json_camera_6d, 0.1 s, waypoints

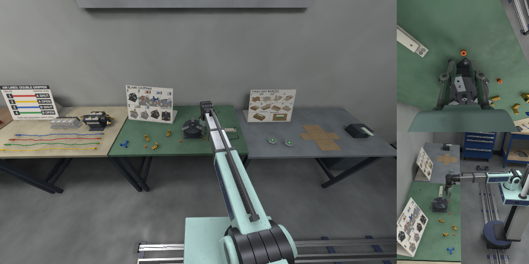R 49 -6 1011, 0 69 73, -63 56 -53, 30. Base. Head -1 47. Camera 821, 0 -68 -73
{"arm": {"position": [0.049, -0.006, 1.011], "rotation": [0.775, 0.458, -0.435, -0.632, 0.565, -0.531], "gripper": 0.030}, "base": [0.000, 0.000, 0.000], "head": [-0.016, 0.817]}

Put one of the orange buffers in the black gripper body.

{"arm": {"position": [0.049, 0.015, 1.028], "rotation": [0.775, 0.458, -0.436, -0.632, 0.564, -0.531], "gripper": 0.029}, "base": [0.000, 0.000, 0.000], "head": [-0.014, 0.816]}
